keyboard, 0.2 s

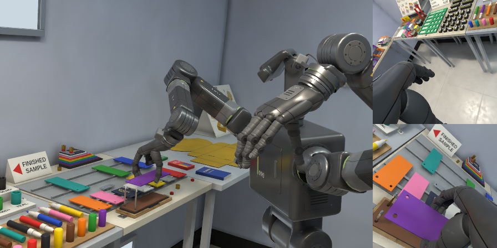R -81 455 1415, 0 100 0, -87 0 50, 53, tips 15 11 124, 24 80 125, 6 80 125, -10 43 56, -22 42 51. L 169 202 793, 0 100 0, 95 0 31, 96, tips 15 12 123, 21 -106 124, 4 -106 125, -13 -107 122, -28 -104 102. Base. Camera 556, 2 19 98, 100 -10 0

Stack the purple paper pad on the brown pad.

R> a4 f3 s8 x15
